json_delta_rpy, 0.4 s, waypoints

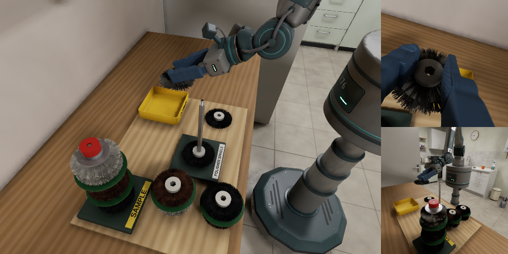R 691 114 1114, 86 -19 -47, -20 -98 2, 33. Camera 604 626 1443, 7 -67 -74, -99 -11 1

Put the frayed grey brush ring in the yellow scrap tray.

{"arm": {"position": {"x": 55.0, "y": -82.9, "z": -105.1}, "rotation": {"roll": -0.1, "pitch": 0.1, "yaw": -5.4}, "grip": 0.30}}
